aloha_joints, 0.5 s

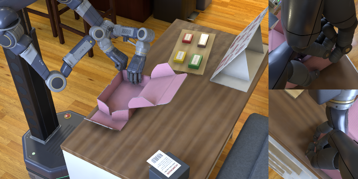R joints -18 39 -43 89 0 -96 50, 444 104 57, -6 -1 -100, 99 15 -6, 0, tips 35 65 102, 20 42 64, 6 41 65, -10 38 59, -22 38 55. L joints 17 43 -31 68 57 -95 -72, 522 99 24, 0 0 -100, 1 100 0, 5, tips 15 -37 123, 20 -57 125, 4 -57 125, -12 -57 121, -27 -56 109. Torso joints 605. Base. Camera 1286 -1171 1320, -38 63 -68, 87 48 -4
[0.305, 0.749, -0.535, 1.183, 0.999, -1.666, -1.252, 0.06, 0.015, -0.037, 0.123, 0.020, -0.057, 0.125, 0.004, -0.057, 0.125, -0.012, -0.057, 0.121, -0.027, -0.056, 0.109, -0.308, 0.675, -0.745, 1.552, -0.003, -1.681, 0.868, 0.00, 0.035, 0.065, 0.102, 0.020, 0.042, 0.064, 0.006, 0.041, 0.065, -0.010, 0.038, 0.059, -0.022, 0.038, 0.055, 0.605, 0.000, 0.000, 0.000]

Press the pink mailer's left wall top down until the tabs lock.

[0.309, 0.745, -0.531, 1.194, 0.995, -1.665, -1.235, 0.23, 0.015, -0.027, 0.124, 0.021, -0.068, 0.125, 0.004, -0.068, 0.126, -0.012, -0.067, 0.121, -0.026, -0.066, 0.109, -0.149, 0.627, -0.715, 1.837, 0.032, -1.836, 0.694, 0.01, 0.034, 0.065, 0.102, 0.020, 0.042, 0.063, 0.006, 0.041, 0.064, -0.010, 0.038, 0.059, -0.021, 0.038, 0.055, 0.605, 0.000, 0.000, 0.000]
